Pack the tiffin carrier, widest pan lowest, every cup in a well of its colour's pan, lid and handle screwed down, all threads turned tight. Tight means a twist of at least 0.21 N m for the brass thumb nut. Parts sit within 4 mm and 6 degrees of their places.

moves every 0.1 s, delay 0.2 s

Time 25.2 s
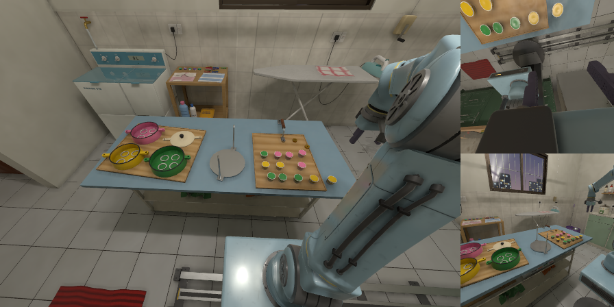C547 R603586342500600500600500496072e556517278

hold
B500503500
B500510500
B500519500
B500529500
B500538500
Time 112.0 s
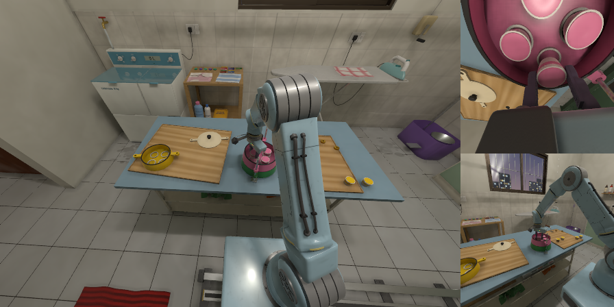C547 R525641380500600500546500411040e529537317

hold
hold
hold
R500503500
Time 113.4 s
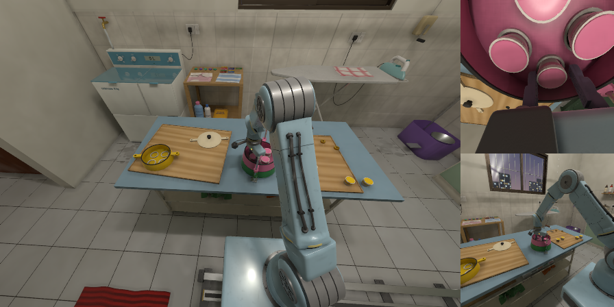C547 R525647380499600500546500411046e528540320

R495474501500493500500
R489468500500487501500
R480469497500484501500
R471477496499483501500
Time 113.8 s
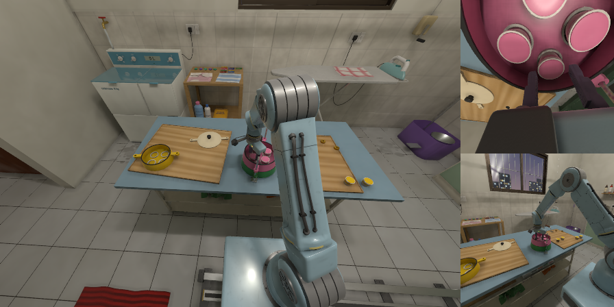C548 R525640380499600499550500413046e529537317

R464487495499482501500
R461496495500482502500
R462508496500482502500
R464516497499483501500
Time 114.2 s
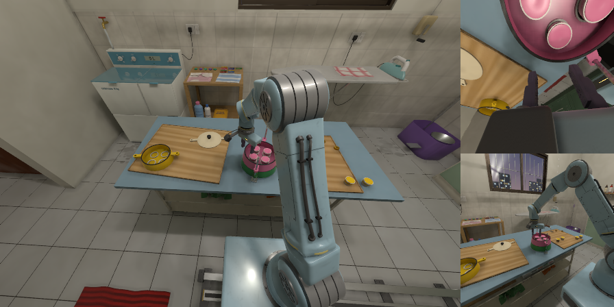C547 R513630378498600498570500429046e528534312

R464517497499483501500
R466513496500484501500
R474507497500488501500
R482503498500492501500
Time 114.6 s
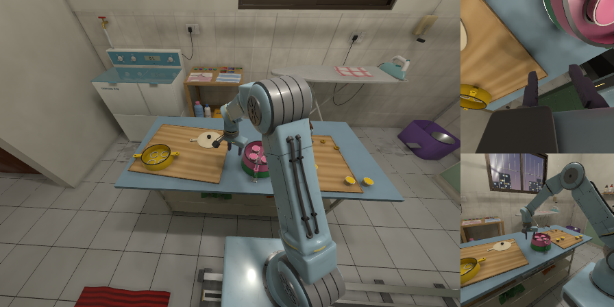C547 R497635376496600497587501450046e522537315

R492500499
hold
hold
R500500500
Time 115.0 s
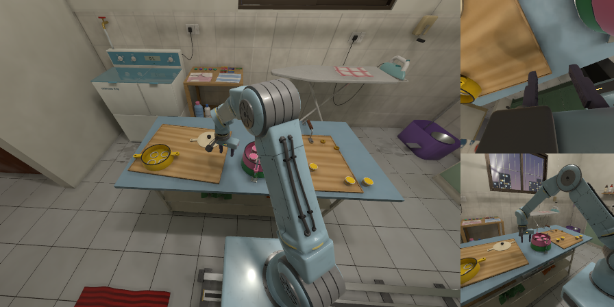C547 R489637375496600496592502462046e519539316

B500502500
B500510500
B500524500
B501538500
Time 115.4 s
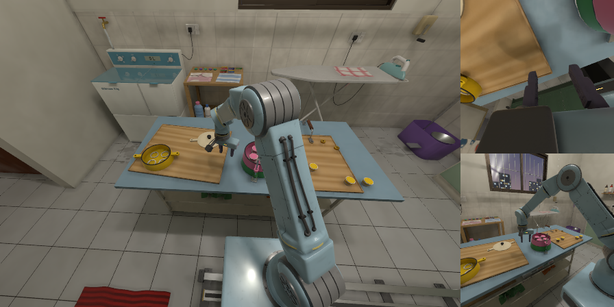C547 R488637375496600496592503461046e519539316

B501544500
B500542500
B500532500
B500516500
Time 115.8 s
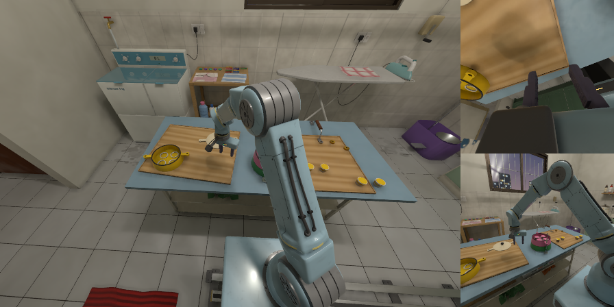C547 R489637375496600496592502461046e522539316

hold
hold
hold
hold
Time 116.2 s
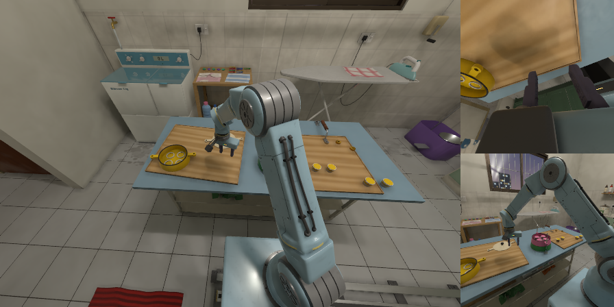C547 R488637375496600496592502461046e519539316

hold
R500496500500497500500
R499491500500494500500
R497483500500489501500
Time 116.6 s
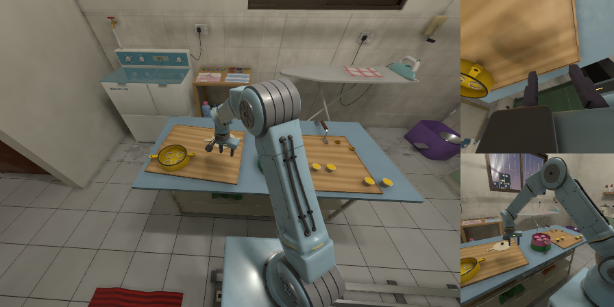C547 R489637375496600496592502462046e519539316

R494478499500484501500
R489477499500482501500
R484479498500482501500
R480482498500481502500
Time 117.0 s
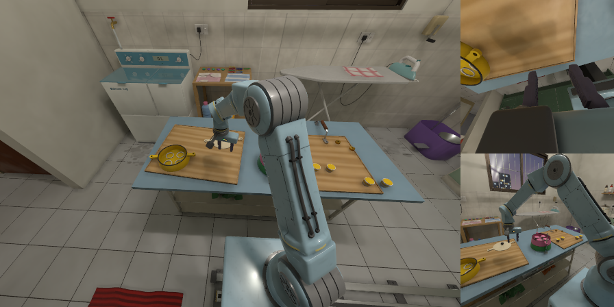C547 R487629375495600496598504480046e521537314

R477486498501481502500
R475490498501481501500
R474493497500482501500
R473495497500482501500
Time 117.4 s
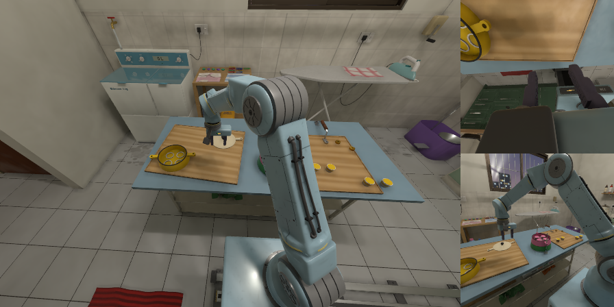C547 R478621374494600495599506508046e521537313

R473497498500481501500
R473499498500481502500
R473500497500482502472
R473502497501482501500
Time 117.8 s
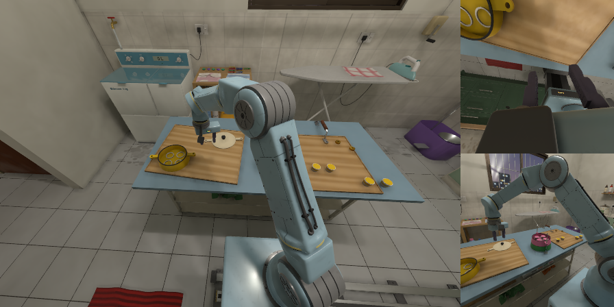C547 R466619373495600494593507536046e517539315

R473503497501482501500
R473505497500482501500
R471507497499481501500
R471509498499481501500
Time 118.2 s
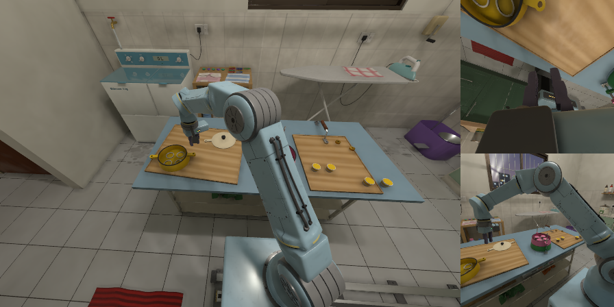C547 R454620371494600493579509560018e511544318

R472510497499482502500
R473511497499482501500
R474512498499482501500
R474514497499482501500
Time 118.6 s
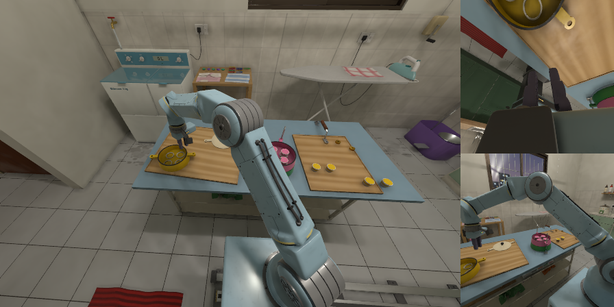C547 R442624370495599490559511580018e504552322

R475515497499481501500
R476517497499482501500
R478520497499482501500
R480522496499481501500
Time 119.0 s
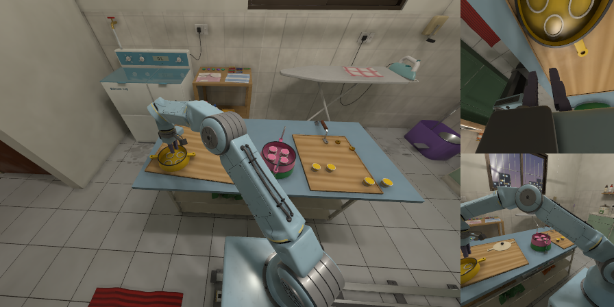C547 R431630368497599487534513593018e496562325

R483524496499482501500
R488525496499482502500
R493525496500483501500
R497519497500488501500
